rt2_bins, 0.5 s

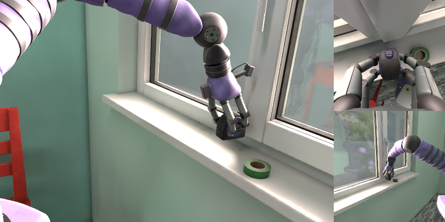R 523 -402 80, 18 -31 -93, -86 -51 0, 26, tips 18 -20 146, 18 22 147, -18 23 146, -18 -19 146. Camera -233 -329 379, 93 11 -34, 14 -99 5

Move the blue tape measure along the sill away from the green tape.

0 184 189 128 128 128 137 232 128 128 128 128 128 128 128 128 128 128 128 128
